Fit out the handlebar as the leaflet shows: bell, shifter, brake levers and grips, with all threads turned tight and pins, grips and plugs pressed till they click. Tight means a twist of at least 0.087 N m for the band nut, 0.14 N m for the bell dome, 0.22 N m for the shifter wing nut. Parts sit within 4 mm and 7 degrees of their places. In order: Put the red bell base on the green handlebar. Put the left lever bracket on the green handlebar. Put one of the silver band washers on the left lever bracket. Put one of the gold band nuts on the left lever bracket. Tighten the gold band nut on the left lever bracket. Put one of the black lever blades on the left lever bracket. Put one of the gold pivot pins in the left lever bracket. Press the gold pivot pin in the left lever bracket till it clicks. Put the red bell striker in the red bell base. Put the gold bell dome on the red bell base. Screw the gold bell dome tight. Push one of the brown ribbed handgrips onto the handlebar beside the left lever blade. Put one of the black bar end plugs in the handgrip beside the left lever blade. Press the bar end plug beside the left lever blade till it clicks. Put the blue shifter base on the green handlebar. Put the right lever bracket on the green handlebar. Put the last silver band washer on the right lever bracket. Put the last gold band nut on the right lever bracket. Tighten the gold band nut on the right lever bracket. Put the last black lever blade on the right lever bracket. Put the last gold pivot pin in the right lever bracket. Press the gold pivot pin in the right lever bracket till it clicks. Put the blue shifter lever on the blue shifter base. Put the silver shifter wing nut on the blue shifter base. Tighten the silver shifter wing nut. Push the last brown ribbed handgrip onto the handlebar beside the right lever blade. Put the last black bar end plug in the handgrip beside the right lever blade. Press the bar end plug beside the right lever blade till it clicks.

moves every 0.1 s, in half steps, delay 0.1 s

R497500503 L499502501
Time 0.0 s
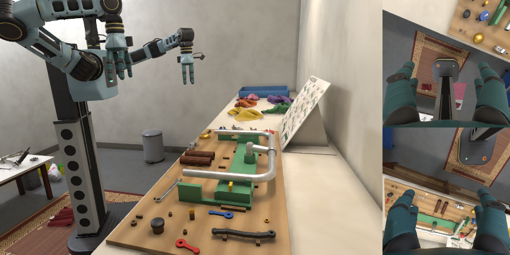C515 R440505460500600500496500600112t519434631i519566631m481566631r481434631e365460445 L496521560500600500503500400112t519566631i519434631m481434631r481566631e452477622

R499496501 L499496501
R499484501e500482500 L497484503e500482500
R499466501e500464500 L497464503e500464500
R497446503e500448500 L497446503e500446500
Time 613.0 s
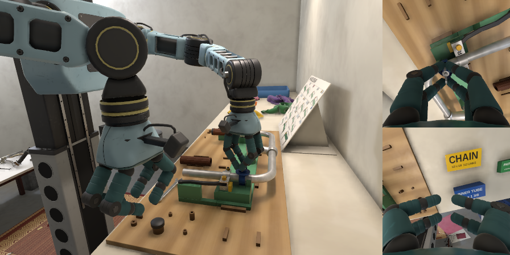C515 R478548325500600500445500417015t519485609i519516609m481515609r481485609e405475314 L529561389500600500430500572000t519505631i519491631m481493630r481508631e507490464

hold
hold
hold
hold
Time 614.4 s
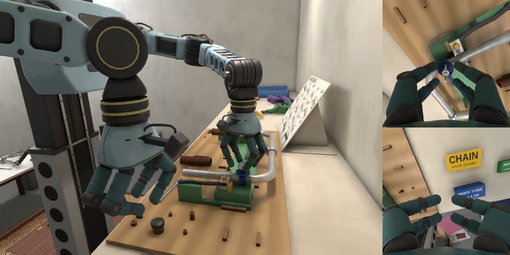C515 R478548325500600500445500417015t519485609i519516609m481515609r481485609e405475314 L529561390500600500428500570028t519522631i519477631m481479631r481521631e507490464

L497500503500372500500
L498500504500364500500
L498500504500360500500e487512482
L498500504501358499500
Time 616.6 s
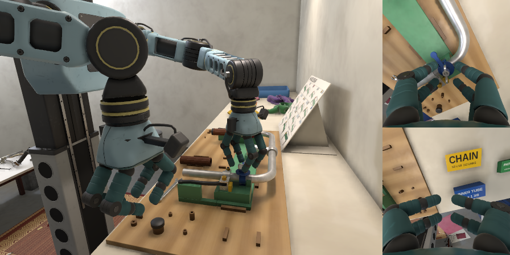C515 R478548325500600500445500417015t519485609i519516609m481515609r481485609e405475314 L529561389500600500559500419029t519522631i519477631m481478631r481522631e506493463

Lt500495500i500505500m500504500r500495500
Lt500495500i500505500m500504500r500495500
Lt500495500i500505500m500504500r500495500
Lt500495500i500505500m500504500r500495500
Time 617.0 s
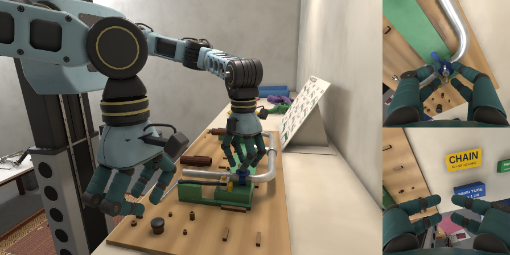C515 R478548325500600500445500417015t519485609i519516609m481515609r481485609e405475314 L529561389500600500559500419017t519516631i519483631m481482631r481516631e506493463

Lt500495500i500505500m500504500r500495500
Lt500495500i500505500m500504500r500495500
Lt500495500i500505500m500504500r500495500
Lt500495500i500501500m500504500r500500499
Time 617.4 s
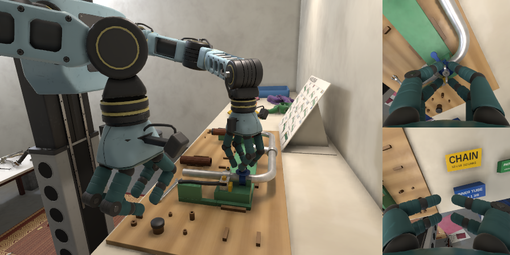C515 R478548325500600500445500417015t519485609i519516609m481515609r481485609e405475314 L529561389500600500559500419005t519510631i519488631m481487631r481511631e506493463

L497502506500504500500t500496500m500504501r500501500
L497502506500522500500t500500499m500504501
L497502506500546500500i500500499m500505500
L497500506499580499500t500496499i500506498m500504498r500496499
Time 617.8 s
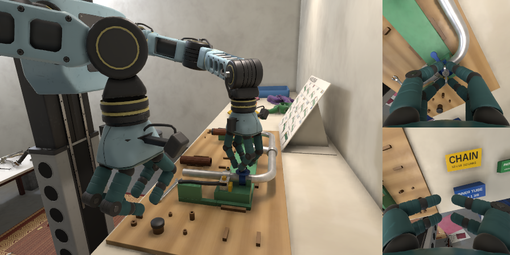C515 R478548325500600500445500417015t519485609i519516609m481515609r481485609e405475314 L529561389500600501556500417002t519506631i519488632m481491631r481511631e506493463

L498500504499610499500t500491497i500514495m500510495r500488495
L497500503500630500500t500487495i500520491m500516491r500481491
L496500504500638500500t500487493i500521489m500517490r500480490
L496500504499642501500
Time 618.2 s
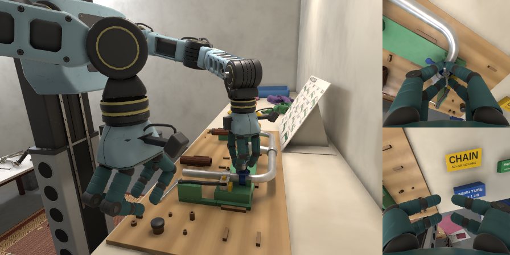C515 R478548325500600500445500417015t519485609i519516609m481515609r481485609e405475314 L529561389500600500508500400000t519504631i519489631m481494630r481510631e506493463

L497500506499642501500
L497500506499644501500t500489494m500516491
L497500506499644501500
L495500507499644499500
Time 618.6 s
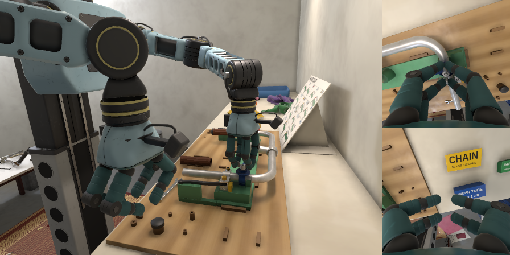C515 R478548325500600500445500417015t519485609i519516609m481515609r481485609e405475314 L529561389500600500436500423000t519504630i519490631m481495630r481509631e507492463

L495500507500644500500
L495500507500644500500
L498500507499644501500
L498500507499644501500
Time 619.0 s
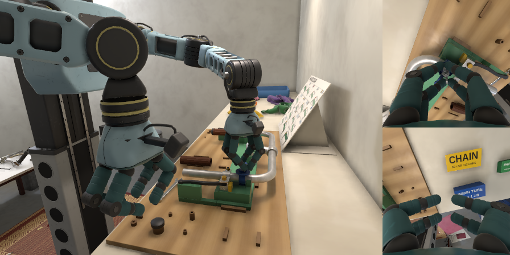C515 R478548325500600500445500417015t519485609i519516609m481515609r481485609e405475314 L529561389500600500400500491000t519504630i519490631m481495630r481509631e507491464

L498500507500640500500
L498500507500622500500
L498500507500596500500
L500500506500562500500
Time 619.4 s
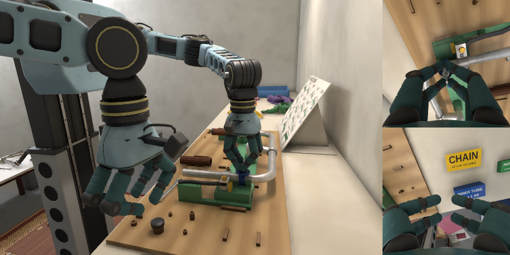C515 R478548325500600500445500417015t519485609i519516609m481515609r481485609e405475314 L529562389500600500422500562000t519504630i519490631m481495630r481509631e507490464

hold
hold
hold
hold
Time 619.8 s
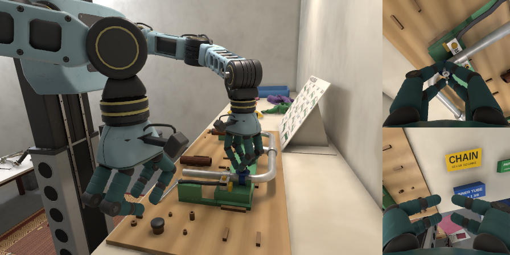C515 R478548325500600500445500417015t519485609i519516609m481515609r481485609e405475314 L529562389499600500441500581000t519504630i519490631m481495630r481509631e507490464

hold
Lt500491496i500516493m500512494r500486494
L498500507500498500500t500497499i500505498m500504498r500495498
L498500507500496500500t500501500i500499500m500499500r500501500
Lt500503500i500497500m500497500r500503500
L497500506501496499500t500505500i500496500m500495500r500505500
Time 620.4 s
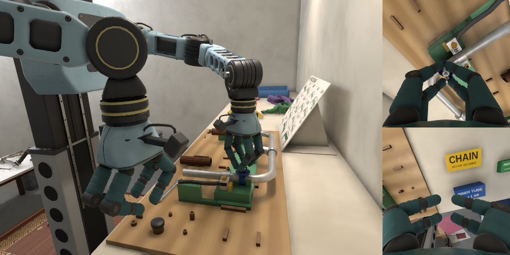C515 R478548325500600500445500417015t519485609i519516609m481515609r481485609e405475314 L529561390499600500441500581000t519505631i519488631m481493631r481511631e507490464

L496500504501492499500t500518500i500486499m500485500r500515499
L497500503500474500500t500515500i500488499m500487500r500510499
L497500503500452500500i500495500r500506500
L497500503500418500500m500496500
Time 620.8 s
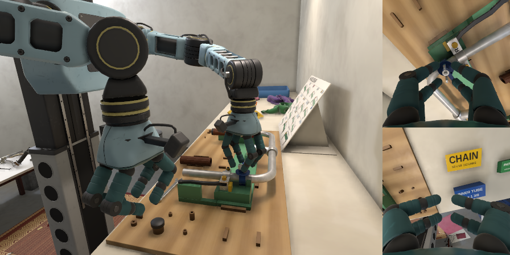C515 R478548325500600500445500417015t519485609i519516609m481515609r481485609e405475314 L529561390500600500437499578025t519519631i519478631m481482631r481521631e507490463

L497500506500392500500
L497500506499372499500
L497502506499364499500
L497502503500360500500
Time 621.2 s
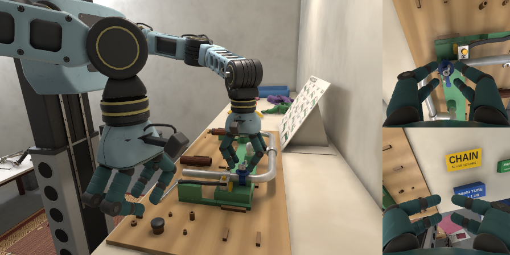C515 R478548325500600500445500417015t519485609i519516609m481515609r481485609e405475314 L529561389500600500407500536028t519522631i519478631m481478631r481522631e507490464

L497500503500358500500
L497500503500358500500e485512478
L498500504501358499500
L498500504501358499500
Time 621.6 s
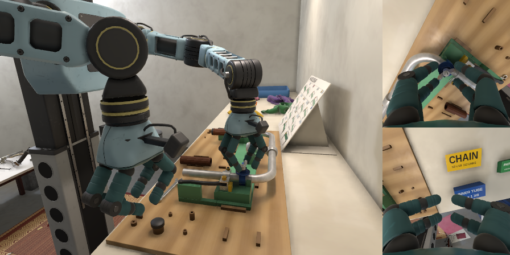C515 R478548325500600500445500417015t519485609i519516609m481515609r481485609e405475314 L529561389500600500408500461028t519522631i519478631m481478631r481522631e507491464

L497502506500358500500
L497500506500358500500
L500500506500358500500
L500500506500358500500
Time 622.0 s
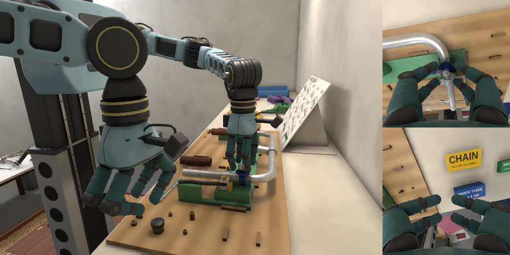C515 R478548325500600500445500417015t519485609i519516609m481515609r481485609e405475314 L529561389500600500462500408028t519522631i519478631m481478631r481522631e506492464

L498500504500362500500
L497500506500380500500
L497500506500404500500
L497502506500438500500
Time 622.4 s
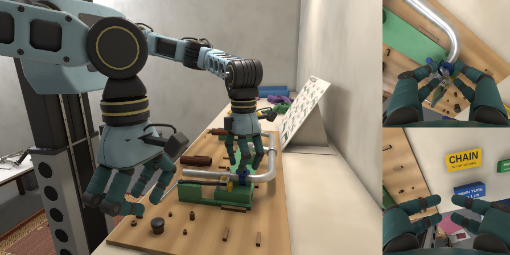C515 R478548325500600500445500417015t519485609i519516609m481515609r481485609e405475314 L529561389500600500535500406028t519522631i519478631m481478631r481522631e506493464

hold
hold
hold
hold
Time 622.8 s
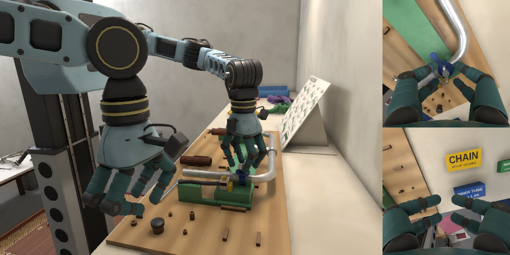C515 R478548325500600500445500417015t519485609i519516609m481515609r481485609e405475314 L529562389500600500558500419028t519522631i519478631m481478631r481522631e506493464

hold
L497500506500478500500
L497498506500460500500
L497500506500462500500
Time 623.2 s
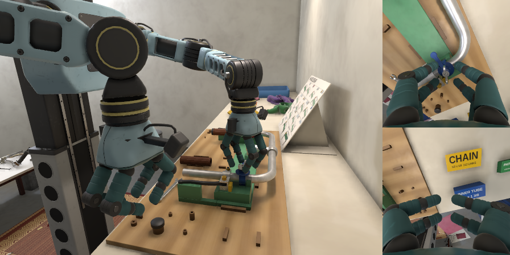C515 R478548325500600500445500417015t519485609i519516609m481515609r481485609e405475314 L529561389500600500563500422028t519522631i519478631m481478631r481522631e506493464

L497500506500476500500
hold
hold
hold
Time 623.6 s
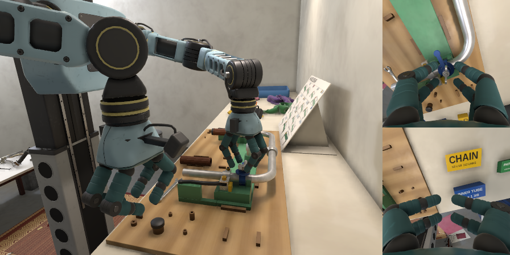C515 R478548325500600500445500417015t519485609i519516609m481515609r481485609e405475314 L529561389500600500573500432028t519522631i519478631m481478631r481522631e506494464

hold
Lt500496500i500506500m500504500r500495500
hold
Lt500496501i500506500m500504501r500495500
Lt500496501i500506500m500504501r500495500
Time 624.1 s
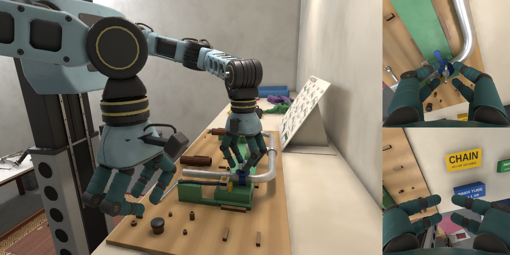C515 R478548325500600500445500417015t519485609i519516609m481515609r481485609e405475314 L529561389500600500573500432020t519519631i519483631m481481631r481519631e506494464

Lt500495500i500506500m500505500r500495500
Lt500494500i500506500m500506500r500495500
Lt499494500i500506500m500506500r500495500
Lt499495500i500506500m500506500r500495500
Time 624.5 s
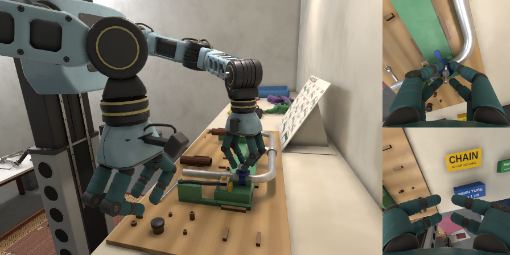C515 R478548325500600500445500417015t519485609i519516609m481515609r481485609e405475314 L529561389500600500573500432008t519513631i519489631m481487631r481513631e506494464

Lt500494500i500506500m500506500r500495500
Lt500494500i500501500m500506500r500495500
Lt500500499m500501499r500497500
Lt500495497i500511495m500508496r500493497
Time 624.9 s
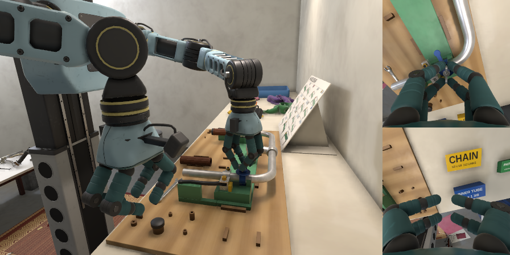C515 R478548325500600500445500417015t519485609i519516609m481515609r481485609e405475314 L529561389500600500573500432001t519508632i519491632m481492632r481509632e506494464

Lt500490495i500519491m500515492r500486493
Lt500486493i500523488m500520489r500481489
L497500506500504500500i500521489m500519490
L496500504500524500500r500482490
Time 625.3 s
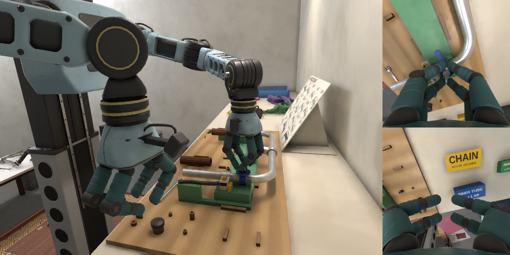C515 R478548325500600500445500417015t519485609i519516609m481515609r481485609e405475314 L529561389500600500573500432000t518508631i519494631m481493631r481507631e506494464

L497500503500550500500
L497500503499586499500
L497500506499616499500
L497500506499636499500
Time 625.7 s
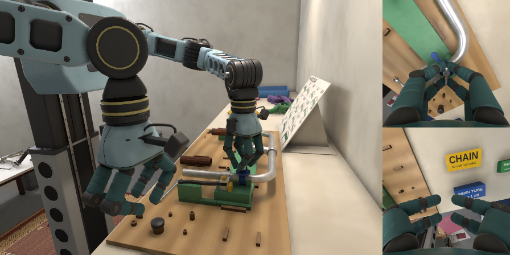C515 R478548325500600500445500417015t519485609i519516609m481515609r481485609e405475314 L529561389500600500550500413000t518508631i519493632m481493631r481507631e506493464

L497500506499646501500
L498500504499650501500
L497500506499652501500
L496500504500654500500
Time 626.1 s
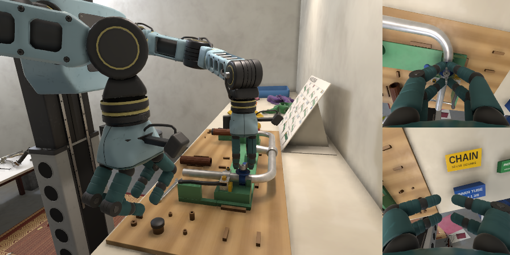C515 R478548325500600500445500417015t519485609i519516609m481515609r481485609e405475314 L529562389500600500473500404000t518508631i519493632m481493631r481507631e507492464

L496500504499654499500
L497500506499654499500
L497500506499652501500
L497500506499652501500
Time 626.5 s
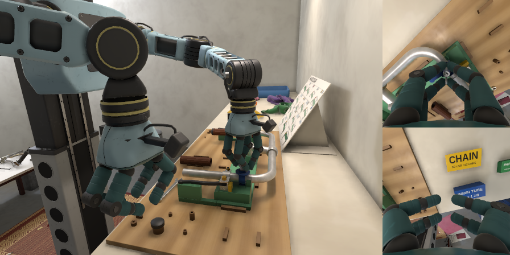C515 R478548325500600500445500417015t519485609i519516609m481515609r481485609e405475314 L529562389500600500410500456000t518508631i519493632m481493631r481507631e507491464

L497500506500652500500
L497500506500652500500
L498500507500648500500
L500500506500630500500
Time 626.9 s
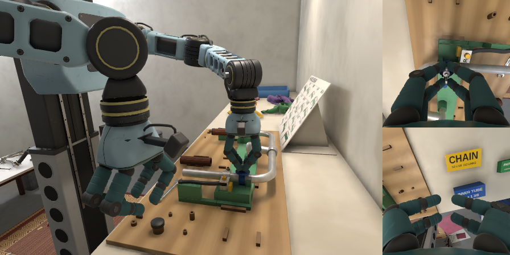C515 R478548325500600500445500417015t519485609i519516609m481515609r481485609e405475314 L529562389500600500407500536000t518508631i519493632m481493631r481507631e507490464

L500500506500604500500
L500500506500566500500
L498500507500536500500
hold
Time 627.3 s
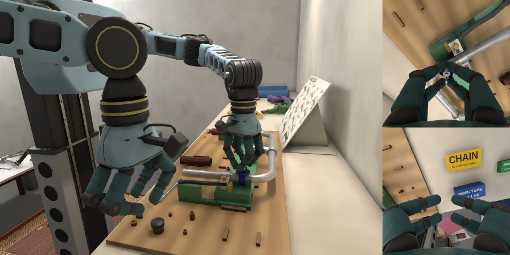C515 R478548325500600500445500417015t519485609i519516609m481515609r481485609e405475314 L529562389500600500439500579000t519508631i519493632m481493631r481508631e507490463

Lt500488494i500521488
hold
hold
L500500506500498500500t500491496i500516492m500514493r500486493
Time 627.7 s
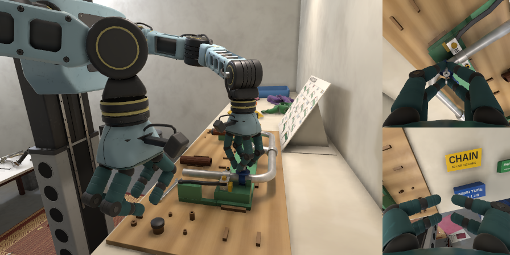C515 R478548325500600500445500417015t519485609i519516609m481515609r481485609e405475314 L529562389499600500442500582000t519508631i519494631m481493631r481508631e507490463

L500500506500496500500t500497499i500506498m500505498r500495498
Lt500501500i500499500m500499500r500501500
L497500506501496499500t500503500i500497500m500497500r500503500
L497500506501496499500t500505500i500495500m500495500r500505500
L497500506500492500500t500514500i500484499m500486500r500514500
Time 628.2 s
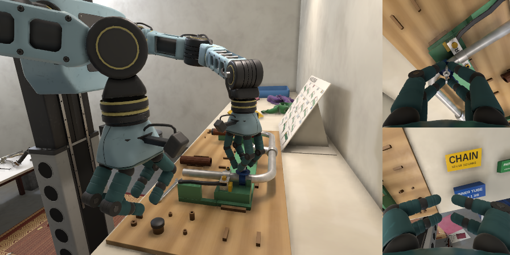C515 R478548325500600500445500417015t519485609i519516609m481515609r481485609e405475314 L529561389499600500441500581002t519510631i519492632m481491631r481510631e507490463

L498500504500476500500t500511500i500486499m500488500r500511500
L498500504500452500500i500491499
L497502506500418500500
L497502506499390499500
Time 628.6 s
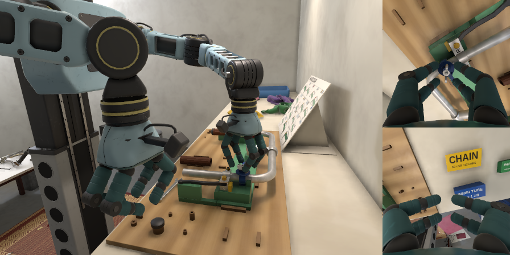C515 R478548325500600500445500417015t519485609i519516609m481515609r481485609e405475314 L529561389499600500432499573028t519522631i519478631m481479631r481521631e507490463

L497500506499372499500
L497500506500364500500
L496500504500360500500
L496500504500358500500e487514482
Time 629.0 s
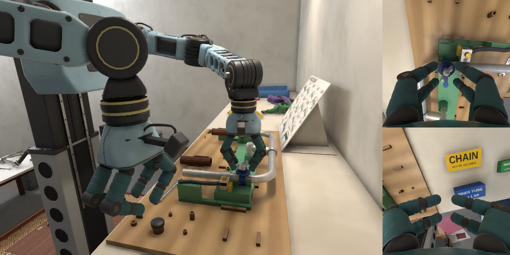C515 R478548325500600500445500417015t519485609i519516609m481515609r481485609e405475314 L529562389500600500402500518029t519522631i519478631m481478631r481522631e507490464

L497500503500358500500
L498500504500358500500
L497502506501358499500
L497500506501358499500
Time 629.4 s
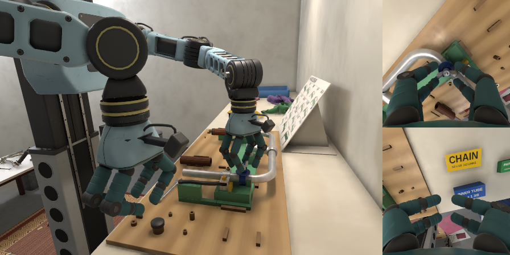C515 R478548325500600500445500417015t519485609i519516609m481515609r481485609e405475314 L529562389500600500417500444029t519522631i519478631m481478631r481522631e507492464

L497500506500358500500
L497500506500358500500
L498500504500358500500
L498500504500362500500
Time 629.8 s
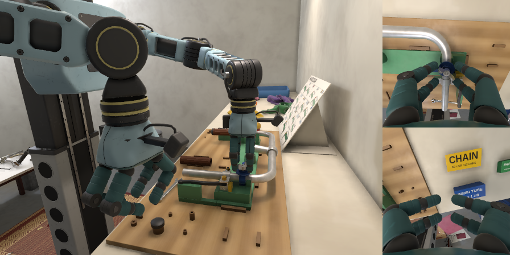C515 R478548325500600500445500417015t519485609i519516609m481515609r481485609e405475314 L529561389500600500480500402029t519522631i519478631m481478631r481522631e506493464

L497500506500380500500
L497502506500404500500
L497502506500438500500
hold
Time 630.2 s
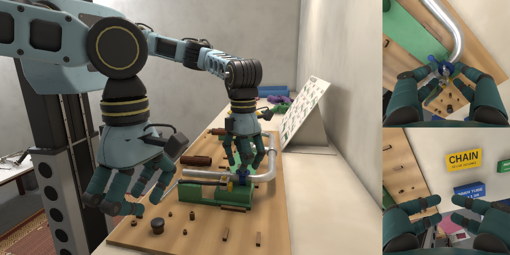C515 R478548325500600500445500417015t519485609i519516609m481515609r481485609e405475314 L529561389500600500546500411029t519522631i519478631m481478631r481522631e506494464

hold
hold
hold
hold
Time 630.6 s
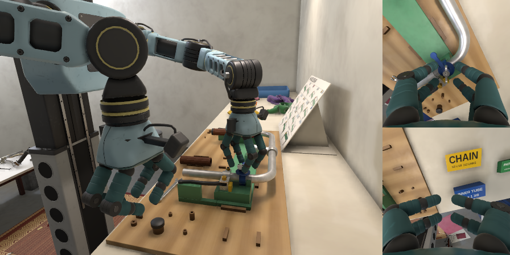C515 R478548325500600500445500417015t519485609i519516609m481515609r481485609e405475314 L529562389500600500558500419029t519522631i519478631m481478631r481522631e506494464

Lt500495500i500504500m500505500r500495500
hold
Lt500495500i500504500m500505500r500495500
Lt500495500i500504500m500505500r500495500
Lt500495500i500504500m500505500r500495500
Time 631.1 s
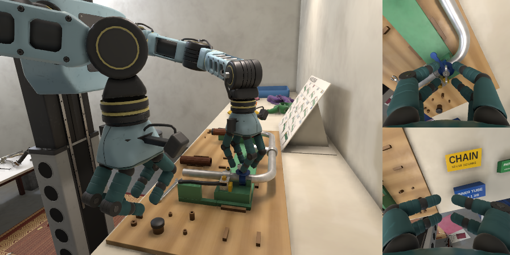C515 R478548325500600500445500417015t519485609i519516609m481515609r481485609e405475314 L529562389500600500558500419020t519518631i519481631m481482631r481518631e506494464

Lt500495500i500504500m500505500r500495500
Lt500495500i500504500m500505500r500495500
Lt500495500i500504500m500505500r500495500
Lt500495500i500504500m500505500r500495500
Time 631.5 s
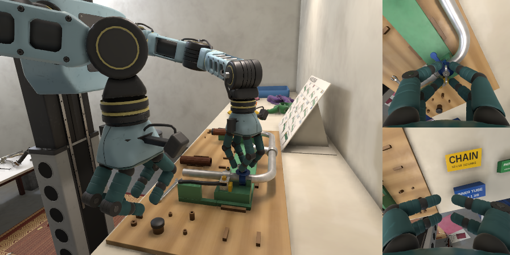C515 R478548325500600500445500417015t519485609i519516609m481515609r481485609e405475314 L529562389500600500558500419010t519511631i519486631m481488631r481512631e506494464

Lt500495500i500504500m500505500r500495500
L497500506500504500500t500496500i500504500m500503500r500497500
L497500506500522500500t500499500i500501500m500502499r500498499
L497500506500546500500t500495498i500507497m500509496r500491496
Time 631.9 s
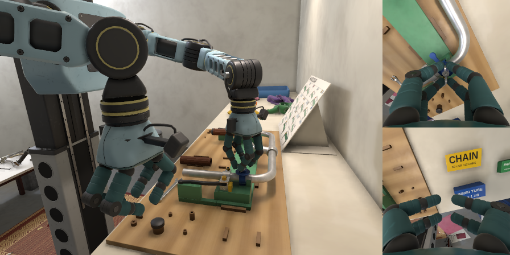C515 R478548325500600500445500417015t519485609i519516609m481515609r481485609e405475314 L529562389500600500558500419002t519507632i519489631m481491632r481509632e506494464

L498502504500580500500t500491495i500515493m500516492r500484492
L498500504500610500500t500488493i500519490m500520489r500479489
L497500506499630499500m500519490
L497500506499638499500
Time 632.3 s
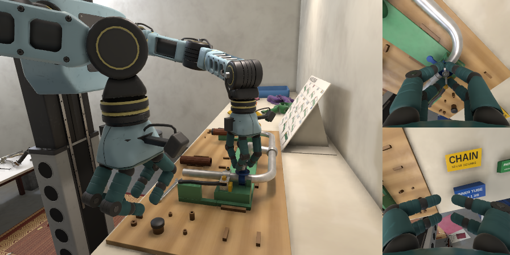C515 R478548325500600500445500417015t519485609i519516609m481515609r481485609e405475314 L529562389500600500526500403000t519505630i519490631m481493631r481508631e506493464

L497500506499642499500t500490495
L498500504500644500500
L498500504500644500500
L498500504499644501500
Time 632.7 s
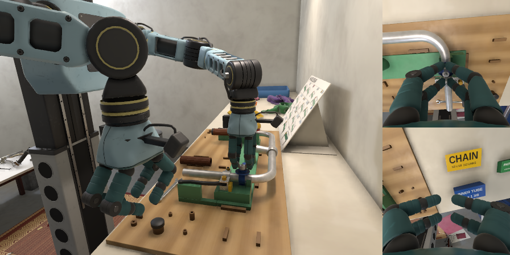C515 R478548325500600500445500417015t519485609i519516609m481515609r481485609e405475314 L529562389500600500452500412000t519505630i519490630m481493631r481508631e507492464

L498500504499644501500
L498500507499644499500
L498500507499644499500
L498500507499642499500
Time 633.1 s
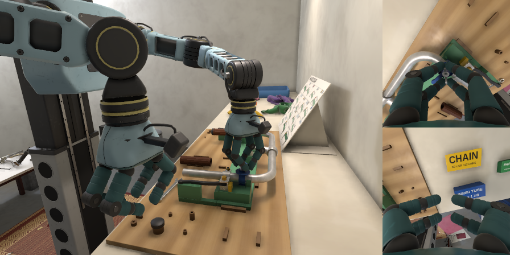C515 R478548325500600500445500417015t519485609i519516609m481515609r481485609e405475314 L529562389500600500404500473000t519505630i519490630m481493631r481508631e507491463

L500500506500642500500
L500500506500640500500
L498500504500622500500
L498500504500598500500
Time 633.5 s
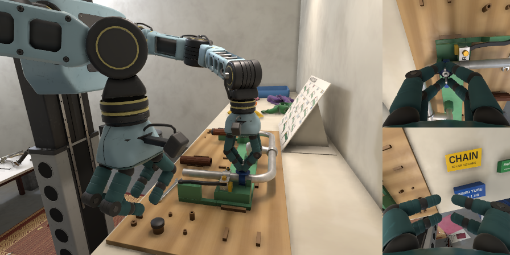C515 R478548325500600500445500417015t519485609i519516609m481515609r481485609e405475314 L529562389500600500412500548000t519505630i519491630m481493631r481508631e507491464

L498500504500562500500
L498500504500534500500
hold
hold
